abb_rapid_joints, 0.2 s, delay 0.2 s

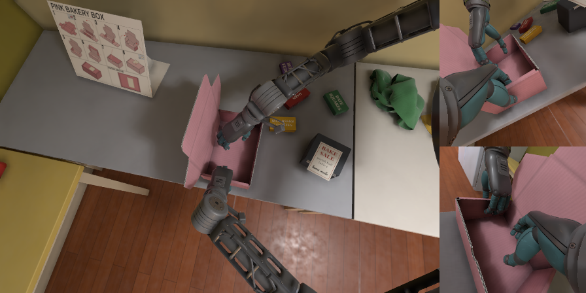R joints 37 7 -57 90 23 -68 18, 519 105 860, 2 1 -100, 75 66 2, 51, tips 14 14 124, 21 80 125, 4 79 125, -12 80 122. L joints 35 51 -48 89 92 -65 -65, 509 252 829, 1 1 -100, -14 99 1, 8, tips 15 -45 123, 21 -67 124, 3 -69 125, -13 -69 121. Torso joints 608. Base. Camera 441 335 1545, 18 -27 -95, -95 -31 -9
T_ROB_R: MoveAbsJ [36.9,7.1,-56.5,89.6,23.2,-67.7,18.0], vmax, fine, tool0;
T_ROB_R: g_MoveTo 51.1;
T_ROB_R: Set_thumb [13.6,13.8,124.4];
T_ROB_R: Set_index [20.9,80.3,125.2];
T_ROB_R: Set_middle [3.6,79.5,125.4];
T_ROB_R: Set_ring [-12.4,80.2,121.6];
T_ROB_L: MoveAbsJ [35.4,51.5,-47.9,88.7,92.1,-65.4,-64.6], vmax, fine, tool0;
T_ROB_L: g_MoveTo 7.8;
T_ROB_L: Set_thumb [14.9,-45.0,123.4];
T_ROB_L: Set_index [21.5,-66.8,124.3];
T_ROB_L: Set_middle [3.3,-68.9,125.0];
T_ROB_L: Set_ring [-12.8,-68.9,120.6];
Set_torso [608.2];
Set_base [0.0,0.0,0.0];

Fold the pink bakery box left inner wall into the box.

T_ROB_R: MoveAbsJ [32.1,4.1,-59.5,98.2,2.4,-74.1,37.1], vmax, fine, tool0;
T_ROB_R: Set_thumb [14.8,13.8,124.3];
T_ROB_R: Set_index [20.9,80.5,125.1];
T_ROB_R: Set_middle [3.6,79.5,125.3];
T_ROB_L: MoveAbsJ [35.3,51.5,-48.2,88.6,91.8,-65.4,-64.4], vmax, fine, tool0;
T_ROB_L: g_MoveTo 0.4;
T_ROB_L: Set_thumb [17.0,-50.5,121.5];
T_ROB_L: Set_index [21.5,-66.3,124.8];
T_ROB_L: Set_middle [3.5,-68.5,125.3];
T_ROB_L: Set_ring [-12.6,-67.3,120.4];
Set_base [0.1,-0.1,0.0];
